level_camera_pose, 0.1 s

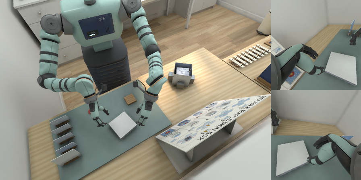R -189 640 302, 45 89 -2, -14 5 -99, 39, tips 13 14 104, 18 66 105, 3 65 105. L -28 615 294, -45 89 3, -3 -5 100, 40, tips 13 -13 104, 18 -65 105, 4 -66 105. Base. Camera 740, -5 80 60, 100 7 0
R453660326545589498486505401039t500500500i500500500m500500500 L493654323455589503497495600040t500500500i500500500m500500500 B500500500

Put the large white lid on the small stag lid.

R453660326545589498486505401040 L492659324455589504498495600040
